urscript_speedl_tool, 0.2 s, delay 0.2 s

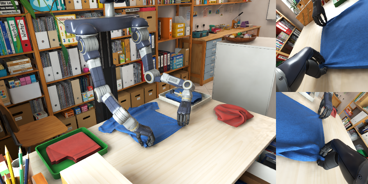R 6 701 961, 3 100 1, 95 -3 30, 19, tips 15 29 125, 21 62 126, 4 63 125, -13 61 122, -28 63 109. L 236 701 1156, -1 100 -3, 42 4 91, 19, tips 15 -29 124, 21 -62 126, 4 -63 125, -13 -61 122, -28 -63 109. Base. Camera 717, -2 38 92, 100 5 0

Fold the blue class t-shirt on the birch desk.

speedl(in_tool([-0.001, 0.001, 0.002, 0.00, 0.00, 0.00]), a=5) # right
rq_move(253) # right
set_thumb([0.000, 0.019, -0.005]) # right
set_index([0.000, -0.020, -0.003]) # right
set_middle([0.000, -0.020, -0.004]) # right
set_ring([0.000, -0.016, 0.000]) # right
set_little([0.000, -0.016, 0.000]) # right
speedl(in_tool([0.000, 0.000, 0.000, 0.00, 0.00, 0.00]), a=5) # left
rq_move(241) # left
set_thumb([0.000, -0.012, 0.000]) # left
set_index([0.000, 0.007, 0.000]) # left
set_middle([0.000, 0.013, 0.000]) # left
set_ring([0.000, 0.016, 0.000]) # left
set_little([0.002, 0.016, 0.000]) # left
set_base([0.000, 0.000, 0.00])
